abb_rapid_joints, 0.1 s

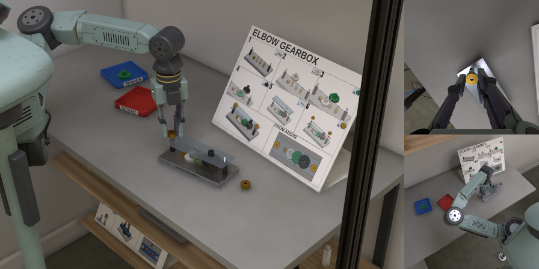R joints -43 109 77 121 67 90 -135, 586 -143 85, 0 0 -100, 82 -57 0, 24. Torso joints 618. Base. Camera -470 -1032 981, 67 50 -55, 59 -81 -2
MoveAbsJ [-43.4,109.4,77.0,121.4,66.6,90.3,-135.3], vmax, fine, tool0;
g_MoveTo 23.8;
Set_torso [618.5];
Set_base [0.0,0.0,0.0];

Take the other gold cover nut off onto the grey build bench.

MoveAbsJ [-43.8,111.0,77.5,121.4,65.6,89.0,-157.2], vmax, fine, tool0;
g_MoveTo 15.0;
Set_base [-0.2,-0.1,0.0];
